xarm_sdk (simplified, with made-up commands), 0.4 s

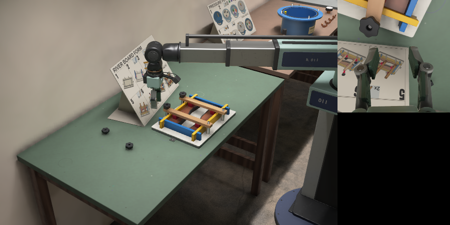R 458 -659 112, -1 0 -100, 93 38 -1, 48. Base. Camera 1603 273 994, -67 -51 -54, -60 80 -1
arm.set_servo_cartesian([458.2, -659.2, 112.3, -179.5, -0.2, 112.0])
arm.set_gripper_position(424)
base.move(0.0, 0.0, 0.0)

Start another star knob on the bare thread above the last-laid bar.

arm.set_servo_cartesian([574.6, -671.6, 104.2, -179.9, -0.2, 123.4])
base.move(0.1, 0.0, 0.0)
